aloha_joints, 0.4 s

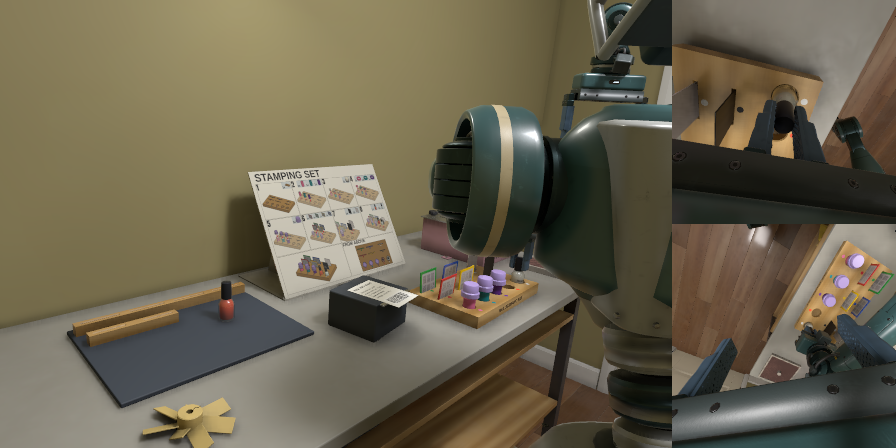R joints 132 22 -101 88 -51 98 -115, 410 -69 379, 0 0 -100, 0 100 0, 110. L joints 83 -4 -88 42 -97 86 7, 578 -15 72, 0 -1 -100, -63 -77 0, 19. Torso joints 362. Base. Camera -521 349 414, 97 8 -24, 9 -99 5
[1.446, -0.068, -1.528, 0.736, -1.691, 1.505, 0.117, 0.17, 2.309, 0.390, -1.754, 1.533, -0.897, 1.711, -2.014, 1.00, 0.362, 0.000, 0.000, 0.000]

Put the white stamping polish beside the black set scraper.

[1.447, -0.067, -1.527, 0.738, -1.689, 1.507, 0.118, 0.31, 2.310, 0.390, -1.754, 1.533, -0.897, 1.711, -2.015, 1.00, 0.362, 0.000, 0.000, 0.000]
